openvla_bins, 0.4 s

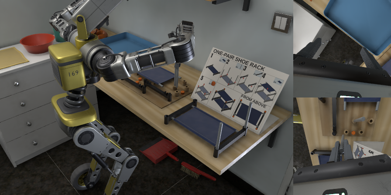R 161 -169 1438, -12 77 63, 59 -45 67, 11. L -319 -518 1889, 5 64 77, 90 30 -31, 110. Base. Camera 859, -1 -84 -55

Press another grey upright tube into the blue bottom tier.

107 166 73 128 126 127 0 128 128 128 128 128 128 255 128 128 128
